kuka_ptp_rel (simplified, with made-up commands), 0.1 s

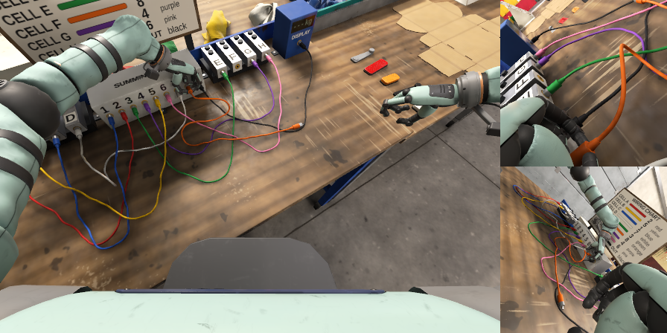R joints 22 82 -20 101 151 -70 -49, 429 -322 142, 9 28 -95, 28 91 30, 14, tips 14 21 90, 14 58 91, 5 36 62. L joints 72 41 -65 50 125 -70 -23, 617 185 42, -15 2 -99, -53 84 9, 2, tips 16 -28 90, 16 -47 92, 5 -38 52. Torso joints 270. Base. Head 0 57. Camera 109 -3 527, 46 0 -89, 0 -100 0

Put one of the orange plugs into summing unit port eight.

R: PTP_REL {A1 -0.21, A2 0.10, A3 0.15, A4 0.07, A5 0.11, A6 0.03, A7 -0.13}
R: GRIP(14.1)
L: PTP_REL {A1 -0.06, A2 0.28, A3 -0.10, A4 0.76, A5 -0.25, A6 0.25, A7 0.44}
L: GRIP(0.0)
